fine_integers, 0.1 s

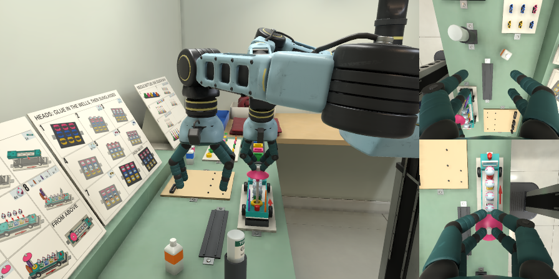R 344 48 166, 2 -27 -96, -100 -2 -1, 6, tips 18 -11 131, 19 11 131, -19 11 131, -19 -12 131. L 453 259 202, 0 0 -100, 100 2 0, 69, tips 19 43 131, 19 -43 131, -19 -43 131, -19 43 131. Base. Camera 345 814 450, 16 -95 -28, -99 -16 -1
34426,4788,16634,20987,-20643,3052,649,1848,-1134,13104,1857,1135,13119,-1857,1134,13089,-1857,-1160,13064,45288,25885,20158,21994,22407,-43,6936,1859,4296,13080,1857,-4261,13088,-1857,-4279,13079,-1857,4293,13102,0,0,0

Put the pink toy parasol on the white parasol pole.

34437,4790,16636,20986,-20645,3050,1766,1848,-1734,13104,1857,1735,13119,-1857,883,12789,-1857,-910,12764,45307,25890,20140,22003,22417,-24,6951,1859,4294,13083,1857,-4241,13090,-1857,-4298,13074,-1857,4323,13102,0,8,2
